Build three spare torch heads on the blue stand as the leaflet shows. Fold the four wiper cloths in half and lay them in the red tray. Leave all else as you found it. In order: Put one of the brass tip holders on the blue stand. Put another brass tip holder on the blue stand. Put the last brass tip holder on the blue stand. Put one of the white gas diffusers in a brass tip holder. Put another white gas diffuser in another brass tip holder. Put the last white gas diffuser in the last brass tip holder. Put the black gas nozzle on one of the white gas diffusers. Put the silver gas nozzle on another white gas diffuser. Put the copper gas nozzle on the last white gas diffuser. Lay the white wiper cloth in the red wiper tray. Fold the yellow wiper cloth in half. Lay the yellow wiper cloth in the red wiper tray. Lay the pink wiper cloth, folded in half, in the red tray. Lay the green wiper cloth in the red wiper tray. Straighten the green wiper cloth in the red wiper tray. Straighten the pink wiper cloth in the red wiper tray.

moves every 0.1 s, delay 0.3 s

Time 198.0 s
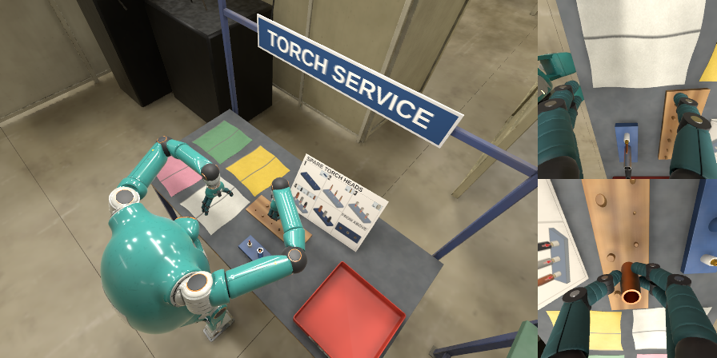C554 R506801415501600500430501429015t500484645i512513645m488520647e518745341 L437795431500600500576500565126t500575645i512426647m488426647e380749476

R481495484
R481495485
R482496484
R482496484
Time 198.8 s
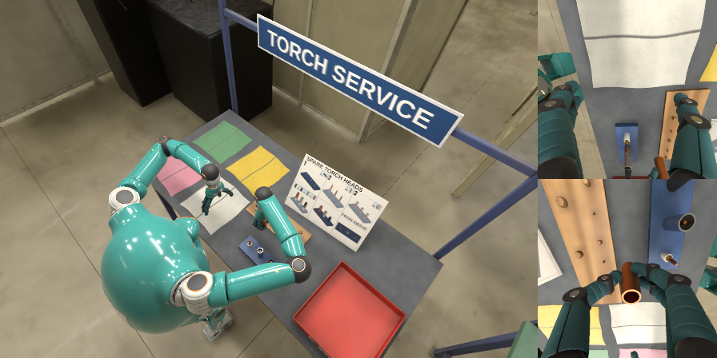C554 R490797402501600500430501429015t500484645i512513645m488520647e520742334 L437795431500600500576500565126t500575645i512426647m488426647e380749476

R482500484
R482503483e501497494
R483506483
R485506484
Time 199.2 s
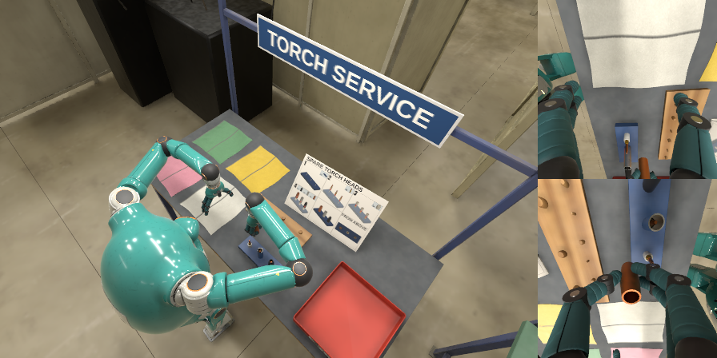C554 R481796394500600500430500429015t500484645i512513645m488520647e521742330 L437795431500600500576500565126t500575645i512426647m488426647e380749476

R491505490
hold
hold
hold
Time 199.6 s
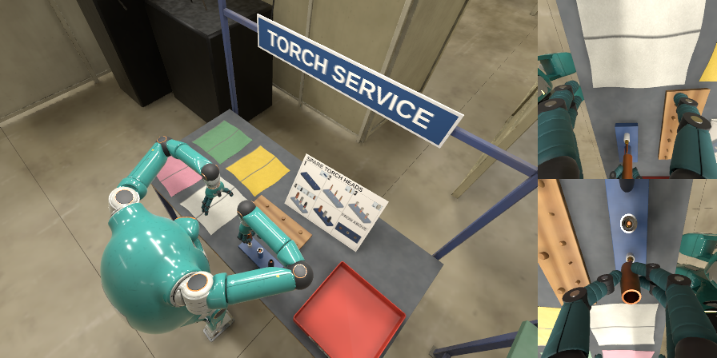C554 R475798388500600500430500429015t500484645i512513645m488520647e521742329 L437795431500600500576500565126t500575645i512426647m488426647e380749476

R499504500500500501500
R499509500
R500511500500500501500
R501511500
